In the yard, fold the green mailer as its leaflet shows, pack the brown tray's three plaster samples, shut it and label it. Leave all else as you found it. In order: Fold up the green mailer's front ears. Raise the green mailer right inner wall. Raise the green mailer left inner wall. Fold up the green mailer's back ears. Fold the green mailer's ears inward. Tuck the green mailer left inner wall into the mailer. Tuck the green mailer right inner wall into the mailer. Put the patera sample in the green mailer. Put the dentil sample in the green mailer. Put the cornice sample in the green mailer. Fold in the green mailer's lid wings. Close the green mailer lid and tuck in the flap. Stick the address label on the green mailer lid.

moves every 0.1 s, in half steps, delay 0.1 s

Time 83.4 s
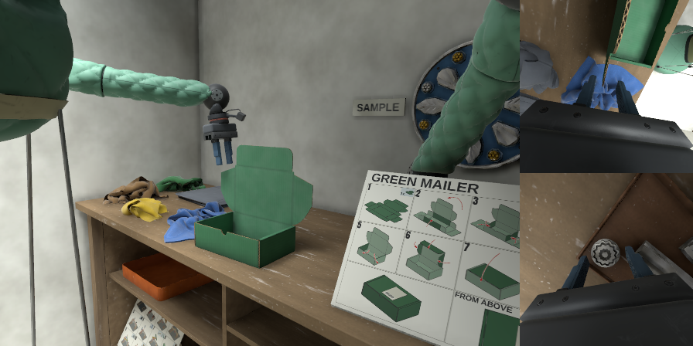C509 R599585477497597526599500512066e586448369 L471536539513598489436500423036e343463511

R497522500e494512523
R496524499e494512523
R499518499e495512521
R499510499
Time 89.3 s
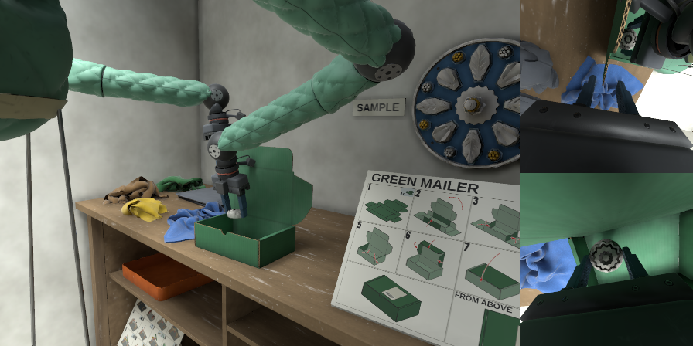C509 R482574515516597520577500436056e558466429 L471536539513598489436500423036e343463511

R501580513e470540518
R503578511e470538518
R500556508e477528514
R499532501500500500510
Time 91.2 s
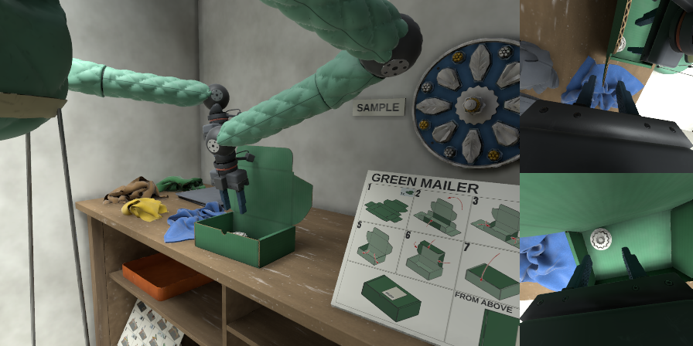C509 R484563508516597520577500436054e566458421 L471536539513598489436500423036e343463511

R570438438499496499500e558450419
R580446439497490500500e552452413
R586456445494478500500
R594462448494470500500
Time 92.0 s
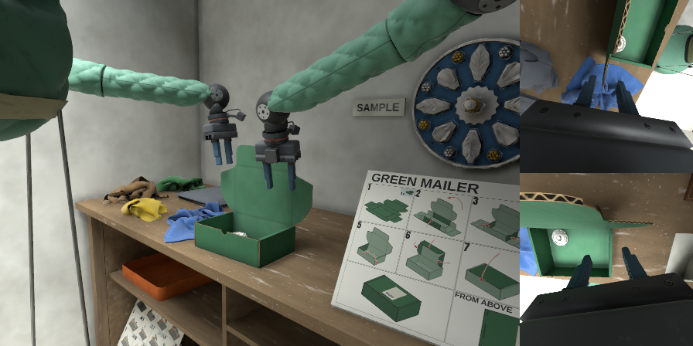C509 R520544485511598519593497462054e585440380 L471536539513598489436500423036e343463511

R603492462493466498500e514476425
R604498464493464498500
R604502467492464500500
R605506471493466501500
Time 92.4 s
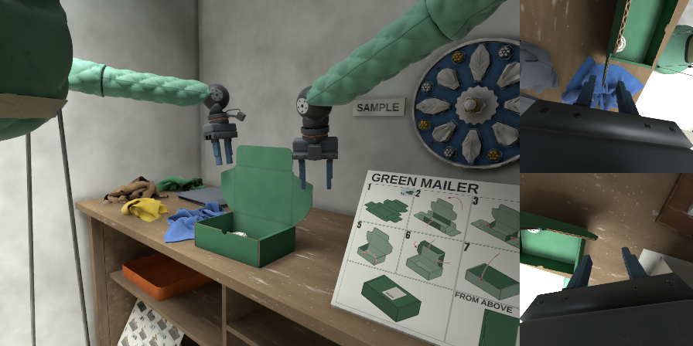C509 R542543477506599515599496488054e588436364 L471536539513598489436500423036e343463511

R605508474494466500500
R607512475493466498500
R608518477493464498500
R608522479493464498500e500498494
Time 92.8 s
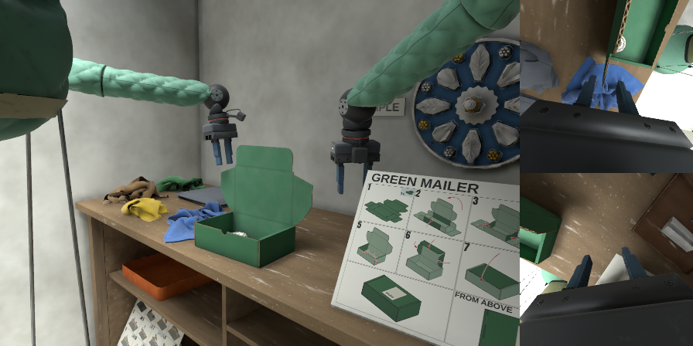C509 R565545472502599511599496513054e588435355 L471536539513598489436500423036e343463511

R608526482493464498500e500500503
R606528486493466498500e500502511
R605536488493466498500e500508525
R603538492493464498500
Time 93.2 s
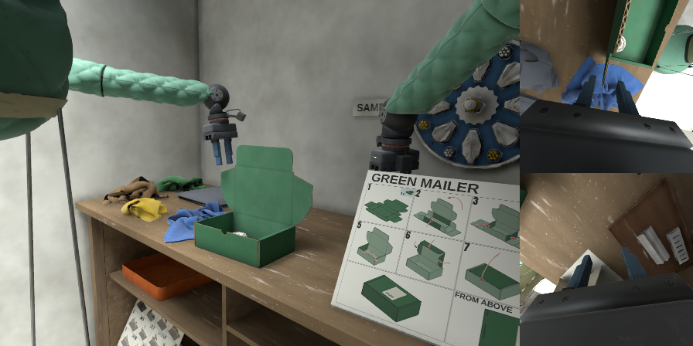C509 R588552469500600507593497537054e588435355 L471536539513598489436500423036e343463511

R602544493493464498500
R596548496494466497500
R596552496496470499500
R598554498496476499500e492530566
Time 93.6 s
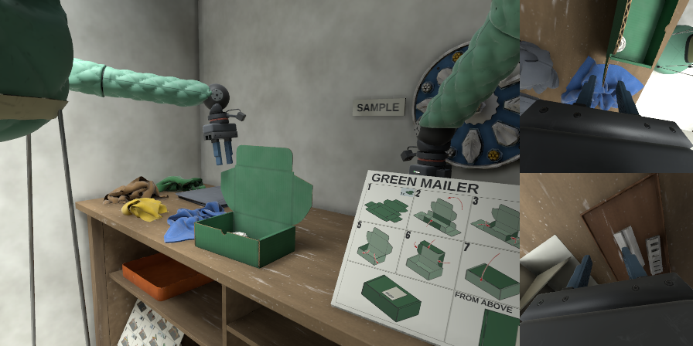C509 R610561468499600502580499560054e588439364 L471536539513598489436500423036e343463511

R596556493499486499500e490534565
R596554493e488542562
R596554488500500497500e483548561
R598552486e480556566
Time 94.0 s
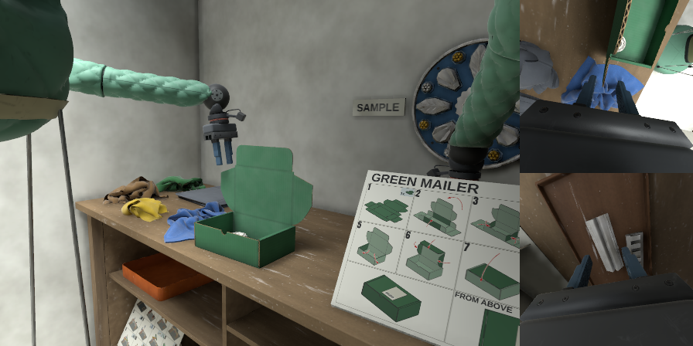C509 R631573467499600500575501567054e585446375 L471536539513598489436500423036e343463511

R599550482e475566569
R591544482e470572567
R557526487
hold
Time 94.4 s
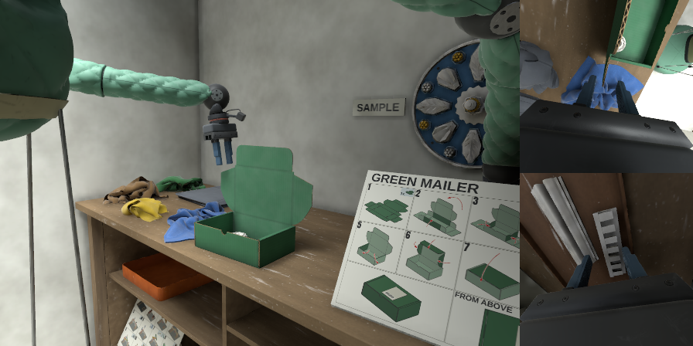C509 R651583464499600500575501566054e581457385 L471536539513598489436500423036e343463511

hold
hold
R490502504500500500491
R486504511499500499500
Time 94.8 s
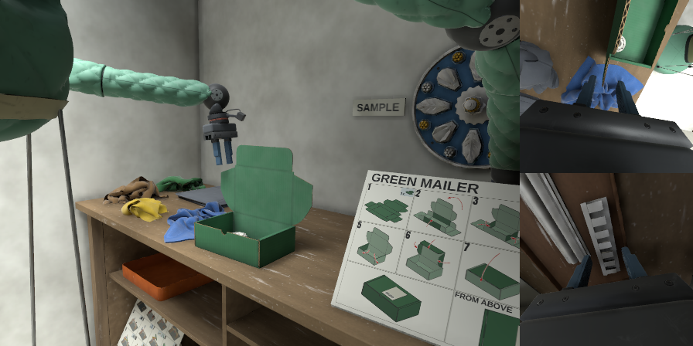C509 R652583463500600500575500566054e581458385 L471535539513598489436500423036e343463511

R487506510
R494510503
R497520497
R496528499
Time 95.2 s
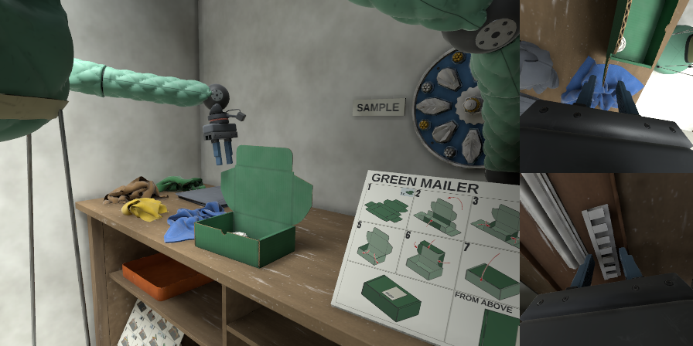C509 R650586465500600500575500566045e580460387 L471536539513598489436500423036e343463511

R497526497
R497520497
R499508499
hold
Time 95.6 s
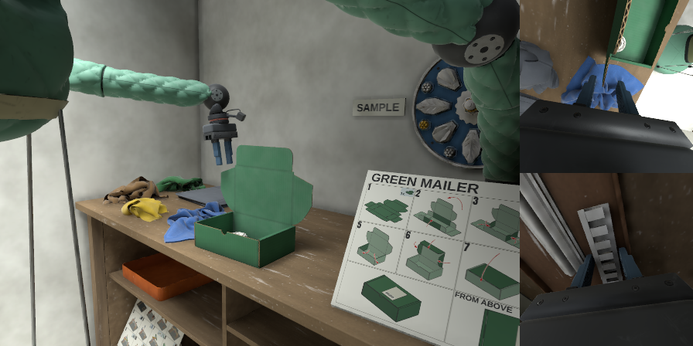C509 R650591465500600500575500566045e578464390 L471536539513598489436500423036e343463511

hold
R497498497500500500485
hold
hold
hold
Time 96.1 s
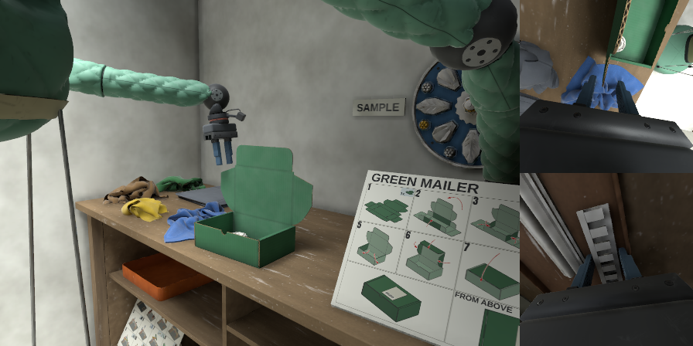C509 R650591465500600500575500566040e578464390 L471536539513598489436500423036e343463511

hold
hold
R496458499
R492420500e522446471
R473398501e529422458
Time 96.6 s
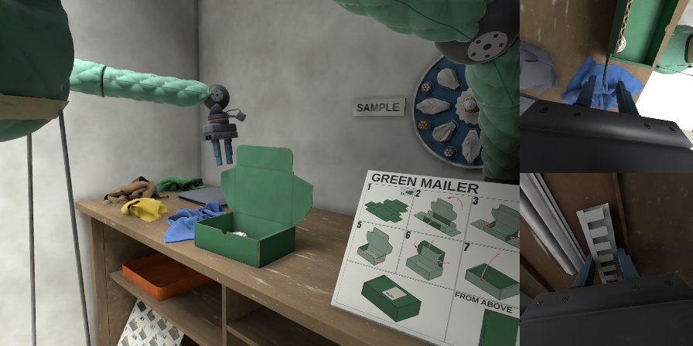C509 R650584465501600500575500566039e581457385 L471536539513598489436500423036e343463511

R445404503501498501500
R423412507
R411422508500496500500
R402432508
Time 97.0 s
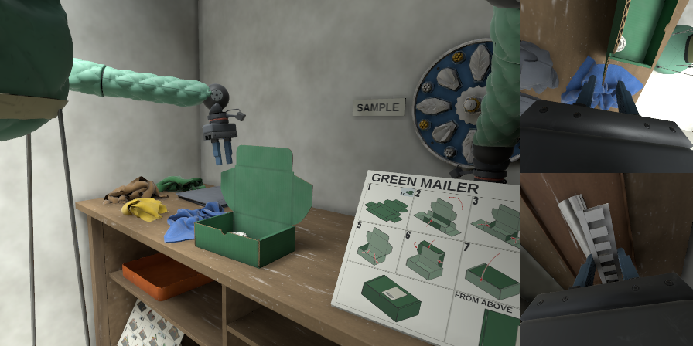C509 R636566467501600500574499567039e586443372 L471536539513598489436500423036e343463511

R397442505499496501500
R392448504e506474472
R392454504500498503500e503476472
R387458501e503482477
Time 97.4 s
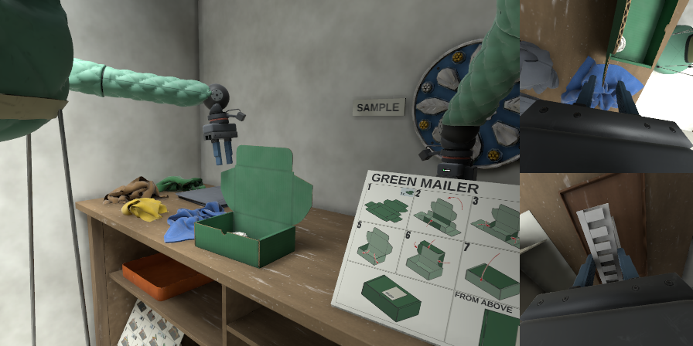C509 R615555468501600500572499569039e588436362 L471536539513598489436500423036e343463511

R387464495500496500500
R384468495
R387474489499496501500
R384478489
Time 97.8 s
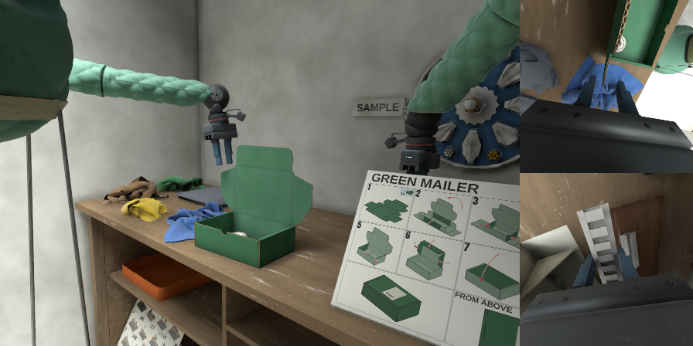C509 R592548467501600500571499571039e588434355 L471536539513598489436500423036e343463511

R383482488
R383486485500496500500
R381492484e501494507
R386498485
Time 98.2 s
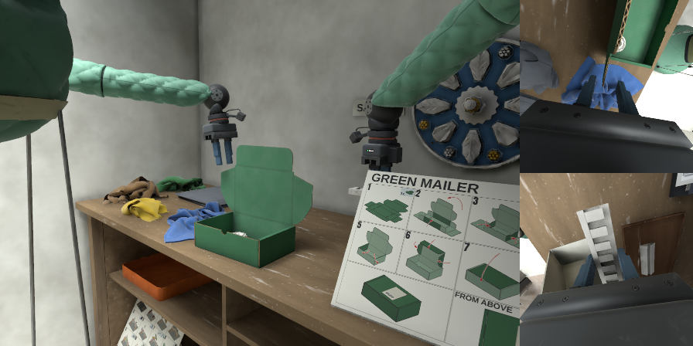C509 R568545464501600500569499572040e588433354 L471536539513598489436500423036e343463511

R383504488500498503500
R383512494499496501500
R387516501500496500500
R385526511500496500500
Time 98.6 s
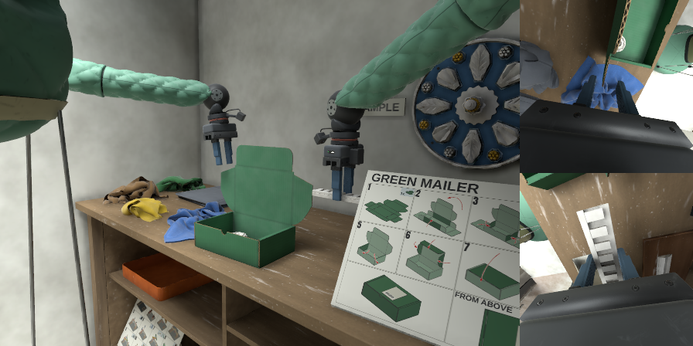C509 R544547463501600500568500574040e588435360 L471536539513598489436500423036e343463511

R394532519e491518583
R399536534500498500500e487518599
R404538545500496500500
R406544555
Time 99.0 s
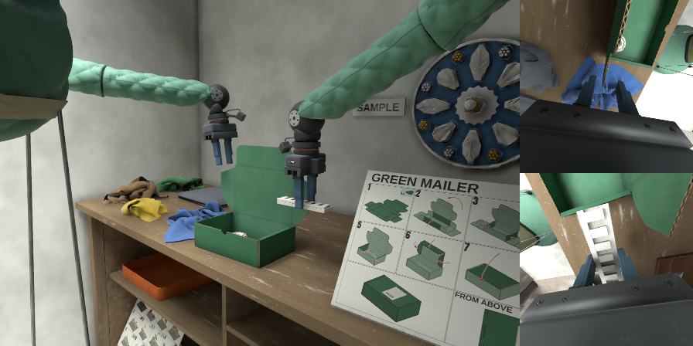C509 R523555470501600499566500575040e585440379 L471536539513598489436500423036e343463511

R414544563501498501500
R420542569501496501500e461534612
R424542574e456530615
R429540577
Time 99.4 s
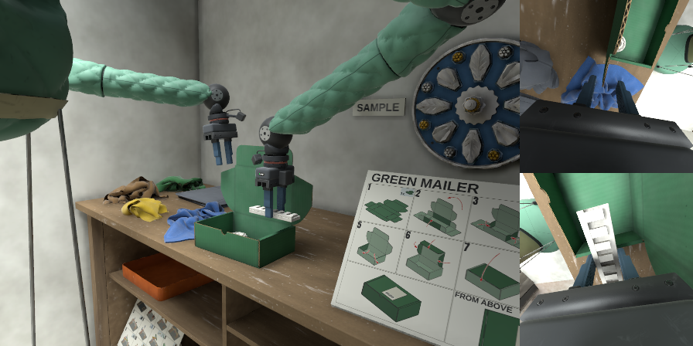C509 R506564485500600499564500576039e578447402 L471536539513598489436500423036e343463511

R435536574501498499500
R460520547
R484508518
R499500499501500501500
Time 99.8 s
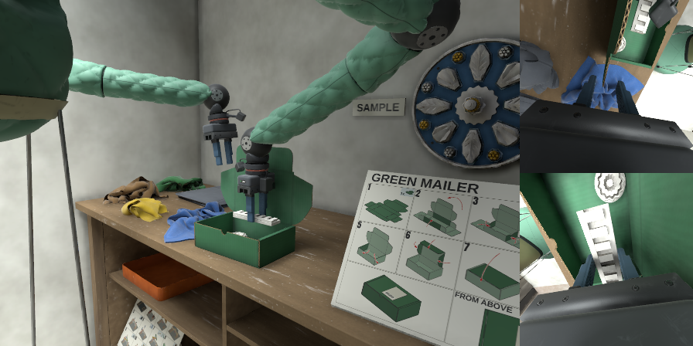C509 R498570495501600500564500577039e571452415 L471536539513598489436500423036e343463511

hold
R497500497
R496506499
R497516500501498499500
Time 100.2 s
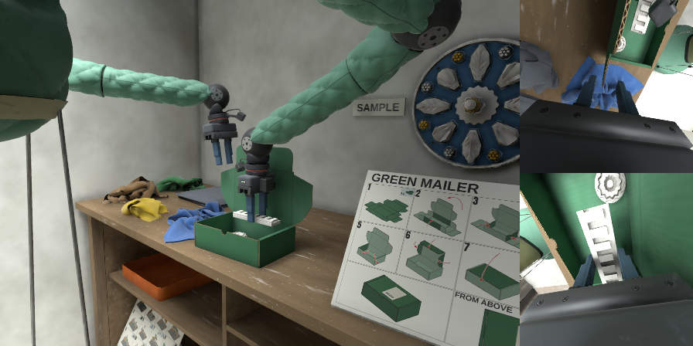C509 R498570495500600500564500577039e571452415 L471536539513598489436500423036e343463511

R506540506509498495500
R514564509513500490500
R517580509513500490500e480536519
R513580507
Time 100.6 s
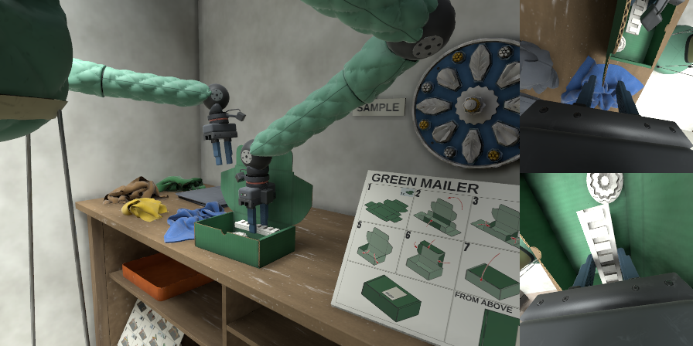C509 R500582497505600506563492577040e569458417 L471536539513598489436500423036e343463511

R506556506504500496500
R503534500501500499510
R499512501501500499507
hold
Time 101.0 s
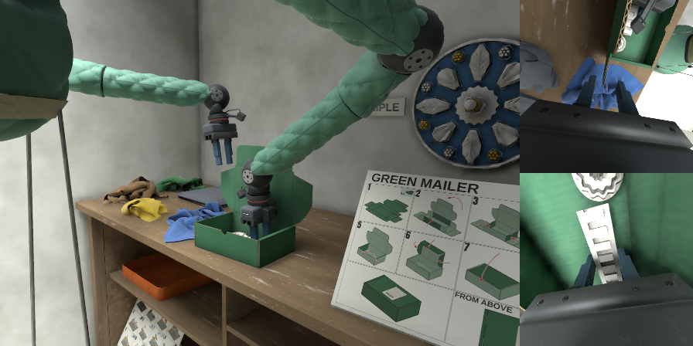C509 R501591498506599508563490577050e567462418 L471536539513598489436500423036e343463511

hold
hold
hold
R497462494
R494424491
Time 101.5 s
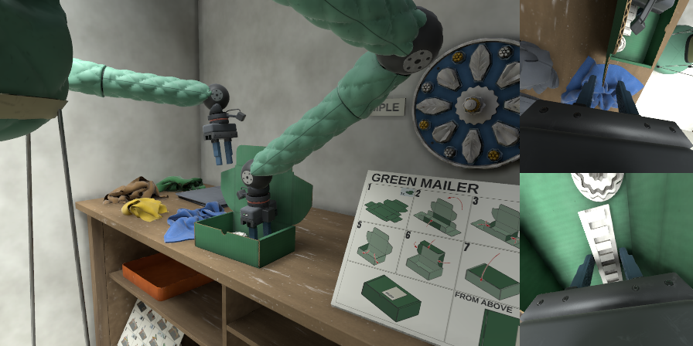C509 R501589498507599508563490577046e567461418 L471536539513598489436500423036e343463511

R492402491e521452485
R495406486500500500523e522452482
R509412466e530456460
R527420441e541456433
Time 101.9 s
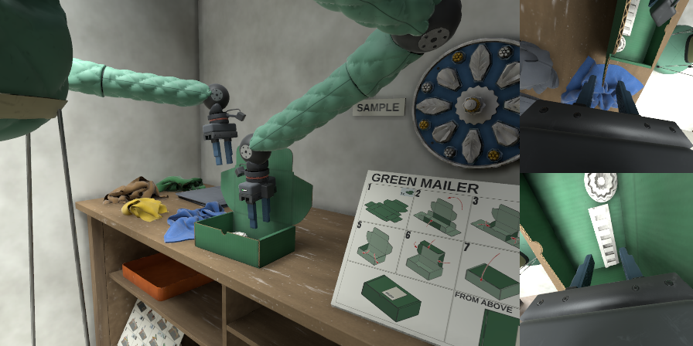C509 R501569494507599509563489577061e573451411 L471536539513598489436500423036e343463511

R541424427499500501500e544456416
R549428430e540458412
R563438433496502501500e537460406
R576444441496502501500e533464402
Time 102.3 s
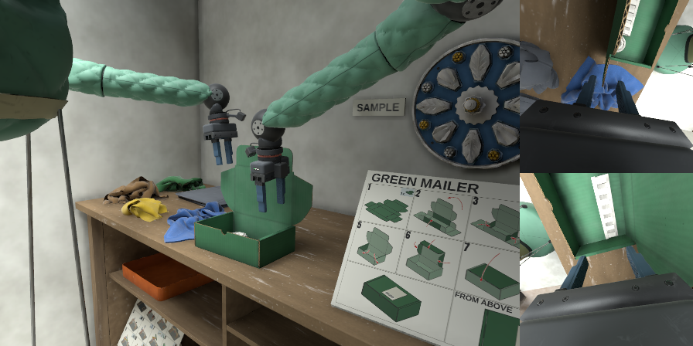C509 R512554480506600508563490577069e582441391 L471536539513598489436500423036e343463511

R587458449497502503500e526468406
R596472458497502503500
R605484465
R605496474496502501500
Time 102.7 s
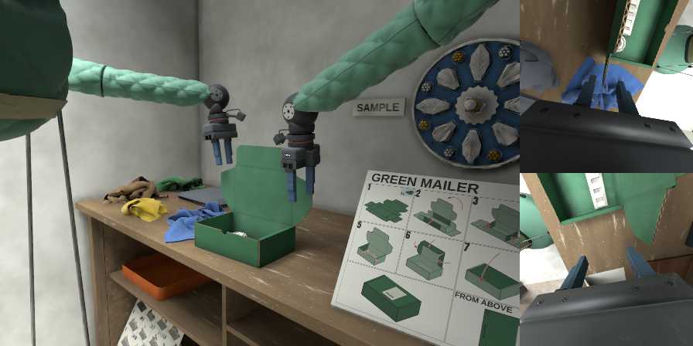C509 R532547471504600506564493576069e587436371 L471536539513598489436500423036e343463511

R611506482
R609516489499502501500
R610524491499502501500e502494479
R608530493
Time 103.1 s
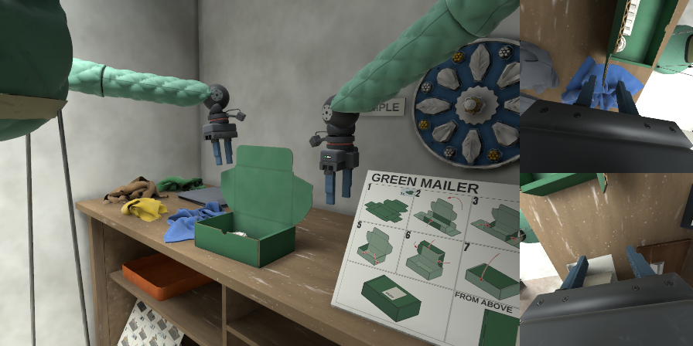C509 R555550468502600504565496576069e588435361 L471536539513598489436500423036e343463511

R605534499497500500500
R599540499497502500500
R599544499499502501500
R600546498499502501500
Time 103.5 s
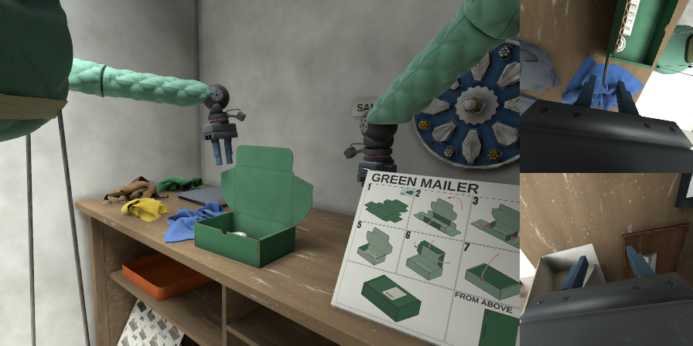C509 R577559468501600502566498575069e588436361 L471536539513598489436500423036e343463511

R601548495499502501500
R599548493499502501500e497514537
R599550490
R599548490499500499500
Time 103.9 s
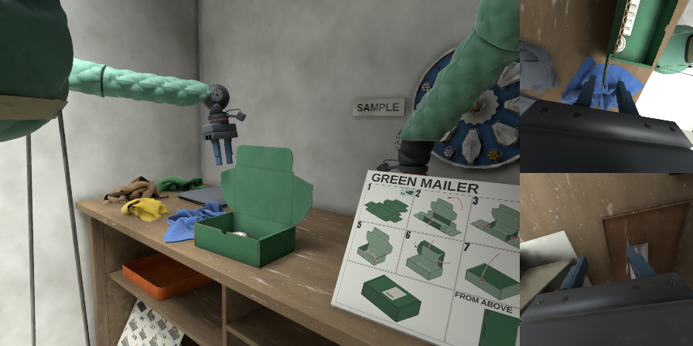C509 R599569467499600501567500574069e587439365 L471536539513598489436500423036e343463511

R599550485
R601548486
R601548486
R592544486e486538546
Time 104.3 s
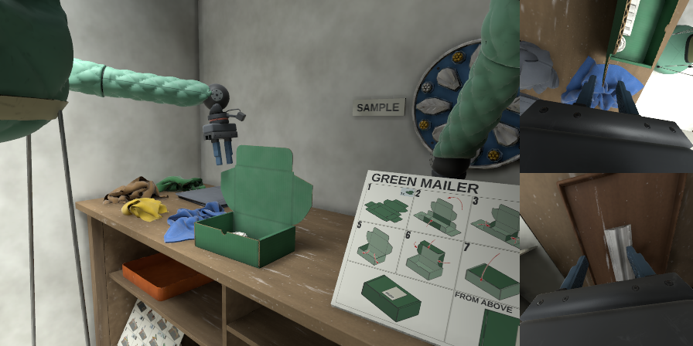C509 R620580464499600500567501574069e586446372 L471536539513598489436500423036e343463511

R557526493e489526538
R520506498
hold
hold
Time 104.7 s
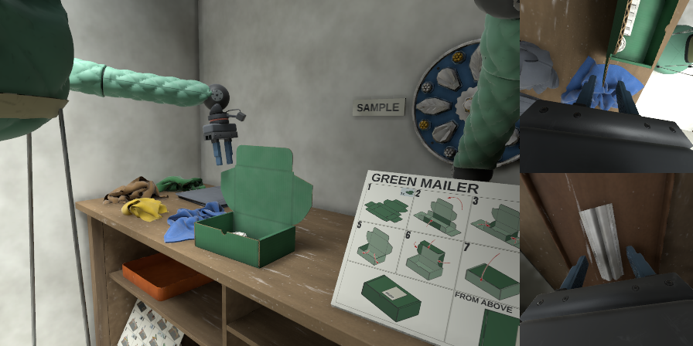C509 R628583464500600500567500574069e585448375 L471536539513598489436500423036e343463511

hold
hold
R496504499500500500497
R496508499
R496526499
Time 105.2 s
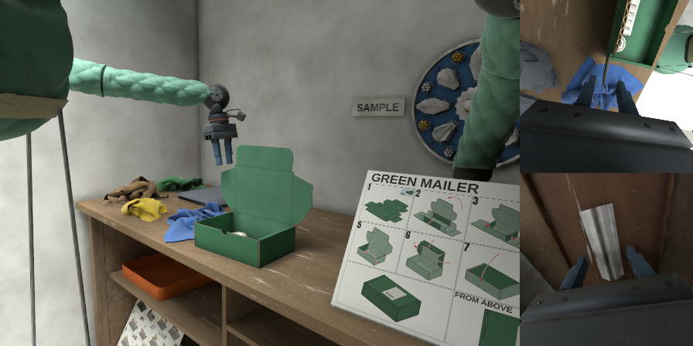C509 R628584464500600500567500574069e585449376 L471536539513598489436500423036e343463511

R499540499
R499538499
R497524500501500499500
R497510497
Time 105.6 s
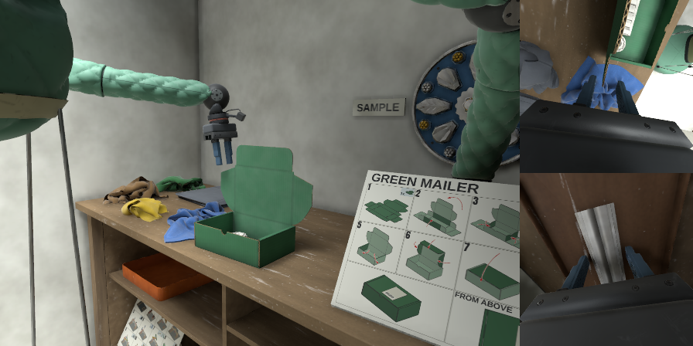C509 R628591464500600500567500574066e583453379 L471536539513598489436500423036e343463511

hold
R497502497500500500480
hold
hold
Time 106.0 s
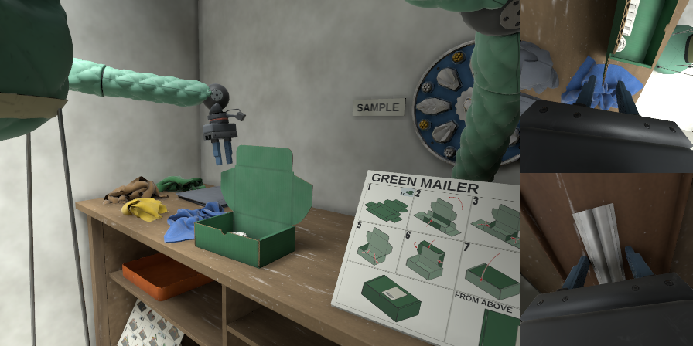C509 R628591464500600500567500574056e583453379 L471536539513598489436500423036e343463511

hold
hold
hold
R496464496
R493426496e513458476
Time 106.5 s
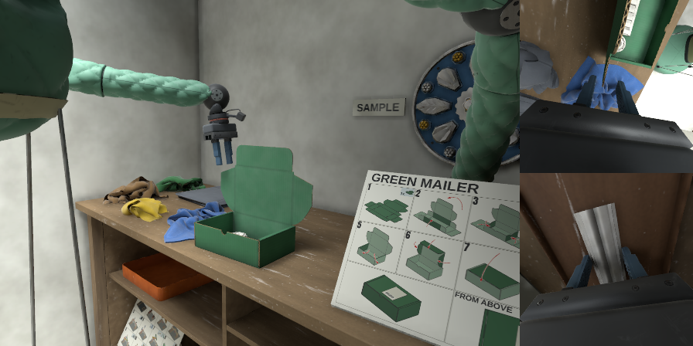C509 R628590464500600500567500574055e584452377 L471536539513598489436500423036e343463511

R480398500
R459398504
R442400503
R431410506
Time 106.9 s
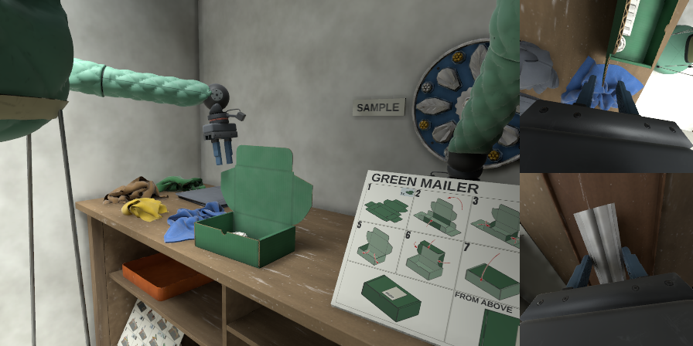C509 R619567464500600501567499574055e587441366 L471535539513598489436500423036e343463511

R421420507
R415426507499498501500e503474472
R408432505e503476480
R404436507
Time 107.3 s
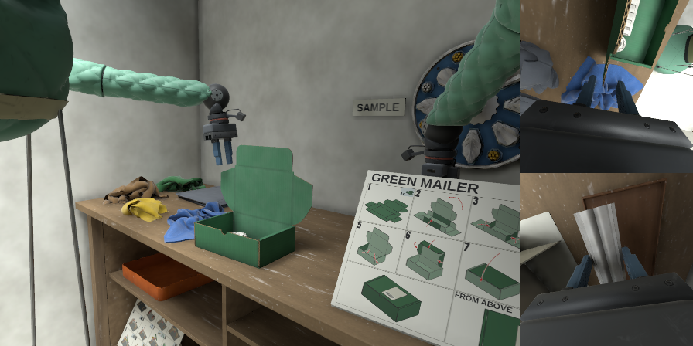C509 R604554466500600500566500575055e588434358 L471536539513598489436500423036e343463511

R401442504500498500500
R399446505
R395452507
R395458507
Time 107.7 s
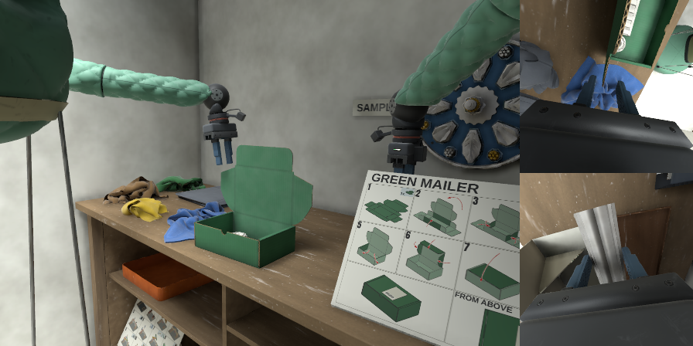C509 R583542467501600500566499575055e588433353 L471535539513598489436500423036e343463511

R394464505499498501500e500494517
R392466507e501490521
R392474507500498500500
R392480507
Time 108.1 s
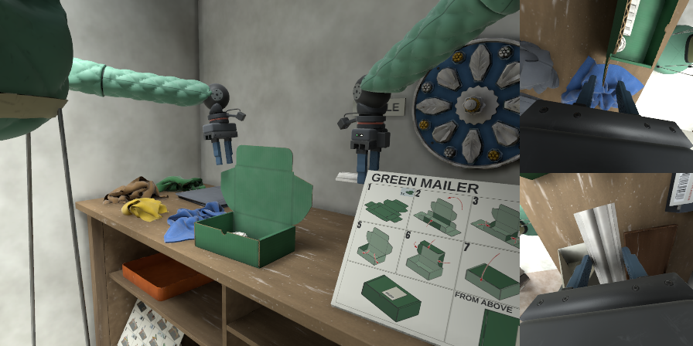C509 R559535469501600500565500576055e589431356 L471536539513598489436500423036e343463511

R388486508
R388496511501498501500
R391508511e495506564
R392518512499498501500e493508573
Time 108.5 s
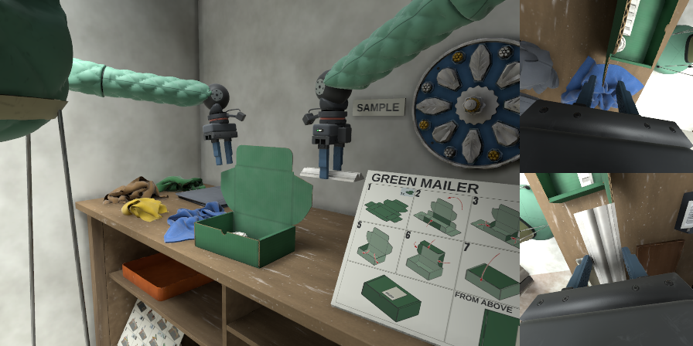C509 R539535471500600501564499577055e588432365 L471536539513598489436500423036e343463511

R395530518e489514586
R401542521500498500500e484522590
R406552524e478528596
R412560527e474534597
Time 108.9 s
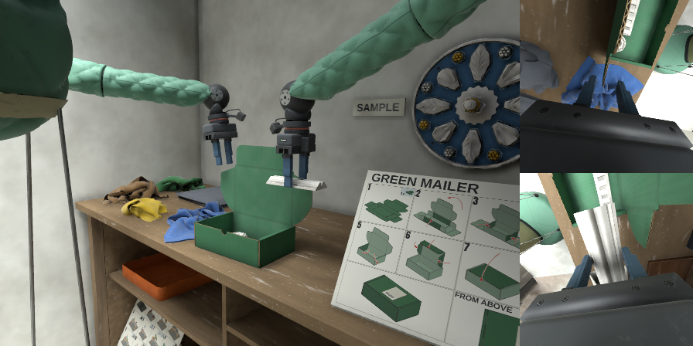C509 R516545476500600500563500577055e585436383 L471536539513598489436500423036e343463511

R413564531e470536598
R419566534e464540598
R422566537e462544593
R420568538e454550594
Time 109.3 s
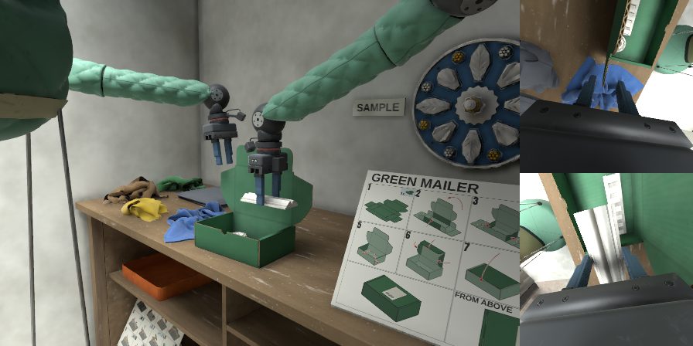C509 R501558483500600500563500577055e578444403 L471536539513598489436500423036e343463511

R421562540e452548588
R424560540e449546585
R453536523e467530552
R481512507e488512517
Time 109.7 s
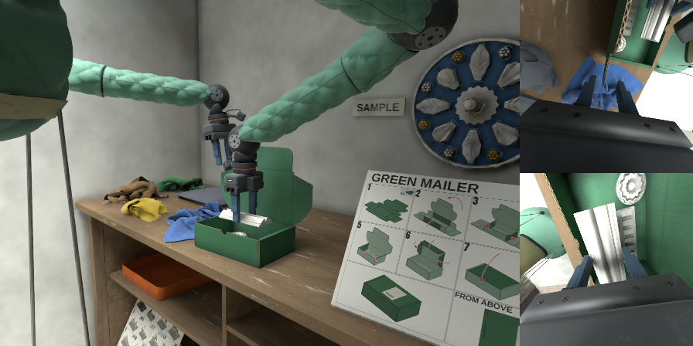C509 R487569491500600500563500577055e569453418 L471536539513598489436500423036e343463511

R497500497e497500506
Re497500506
hold
R499500499
